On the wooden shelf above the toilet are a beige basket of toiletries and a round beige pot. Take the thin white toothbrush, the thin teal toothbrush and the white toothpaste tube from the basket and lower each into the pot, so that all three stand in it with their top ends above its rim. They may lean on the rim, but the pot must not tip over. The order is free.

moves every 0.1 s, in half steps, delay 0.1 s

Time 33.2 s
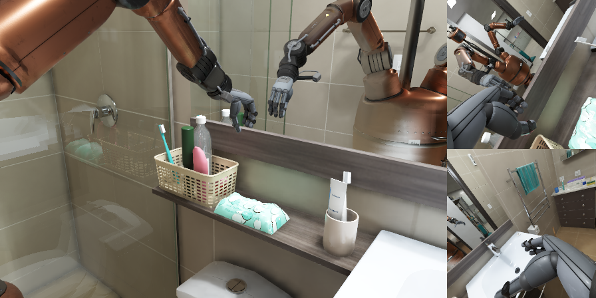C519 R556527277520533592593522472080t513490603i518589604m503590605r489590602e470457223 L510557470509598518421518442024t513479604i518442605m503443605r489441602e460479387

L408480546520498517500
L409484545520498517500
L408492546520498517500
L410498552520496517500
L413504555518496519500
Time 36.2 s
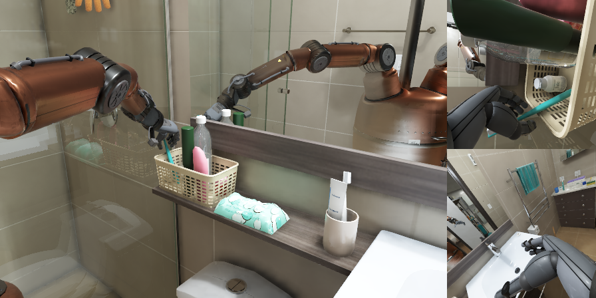C519 R556527277520533592593522472080t513490603i518589604m503590605r489590602e470457223 L455587515476585547420510441024t513479604i518442605m503443605r489441602e443522410

hold
Lt500494500i500504500m500505500r501505500
hold
Li500504500m500505500r500505500
Lt500496500i500504500m500505500r500505500
Lt500496500i500504500m500505500r500505500
Lt500496500i500504500m500505500r500506500
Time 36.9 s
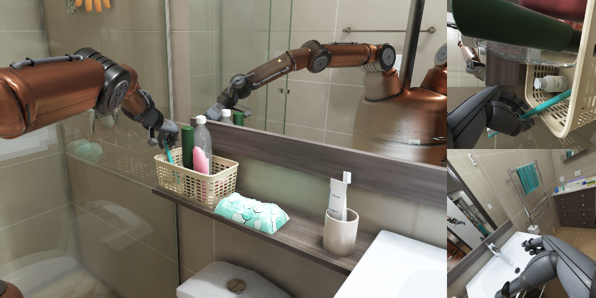C519 R556527277520533592593522472080t513490603i518589604m503590605r489590602e470457223 L455587515476585547420510441011t513473604i518448605m503449605r490448602e443522410

Lt500501500i500504500m500501500r500506500
Li500504500r500506500
Li500505500m500500499r500505500
Lt500495499i499501500m500502499r500502500
Lt501488497i499502499m500504499
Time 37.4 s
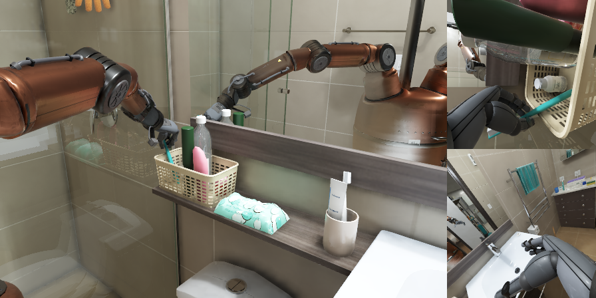C519 R556527277520533592593522472080t513490603i518589604m503590605r489590602e470457223 L455587515476585547420510441009t513474605i518452606m503451605r489457603e443522410

L498500501t501484495i499505497m500505498
L498494501t501489497i500505498
L498484501t500492497
L502464499
L502442496
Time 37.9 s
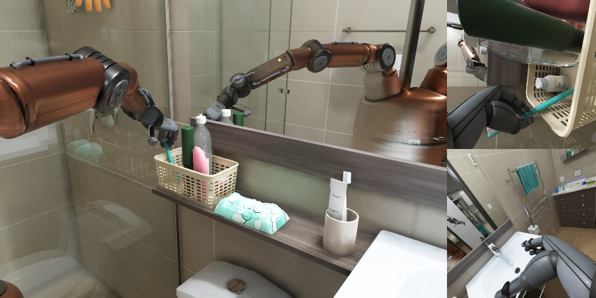C519 R556527277520533592593522472080t513490603i518589604m503590605r489590602e470457223 L455585516476585547420510441005t514470604i518452605m503451605r490456603e444519410

L505422491501500502500
L510408487504500505500
L511406485505500506500
L510414487
L505434491501498502500
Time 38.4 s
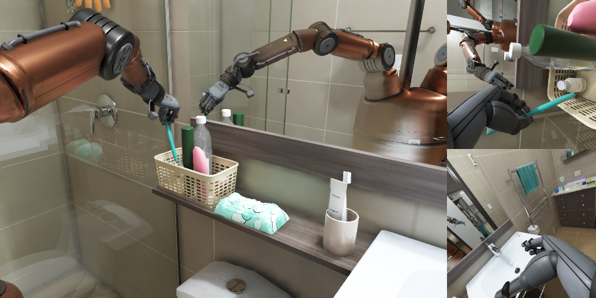C519 R556527277520533592593522472080t513490603i518589604m503590605r489590602e470457223 L457563513474583549419509442005t514470604i518453605m503451605r490456603e448501405

L502456496
L500478500
L500492500t498492498m501505498
hold
hold
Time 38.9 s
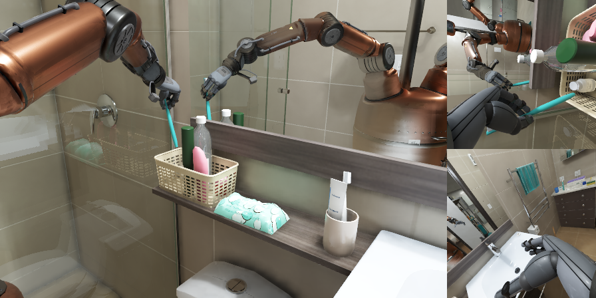C519 R556527277520533592593522472080t513490603i518589604m503590605r489590602e470457223 L458555512473583549420509441005t513470604i518453605m503451605r490456603e449498403

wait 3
L500500500
hold
hold
L499496490501502502500
L498492476
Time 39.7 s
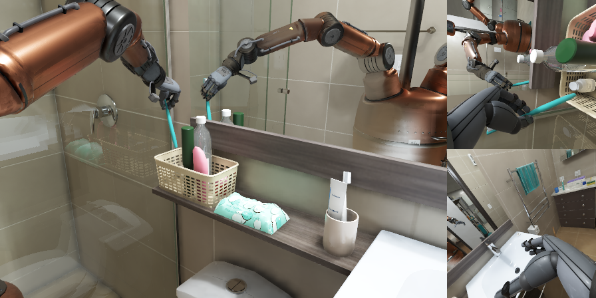C519 R556527277520533592593522472080t513490603i518589604m503590605r489590602e470457223 L458555512473583550419509442005t513470604i518453605m503451606r490456603e449496403

L494484455e488432471
L492478434501502502500e479412460
L489474412504504502500m500506497e471400446
L491476398504506502500t499490497m500507497
L497480390503506503500t499489496i499504498
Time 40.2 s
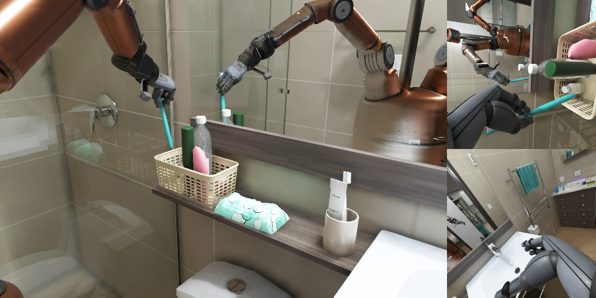C519 R556527277520533592593522472080t513490603i518589604m503590605r489590602e470457223 L456549493474581553418510444005t513470604i518453605m503451605r490456603e443474391

L501482389501506504500t499488496i499505498
L510486390503506503500t499488496i499506498m501508497r500501500
L515488393504506505500i500506498m501509496
L523492403504506505500
L526496410504506505500
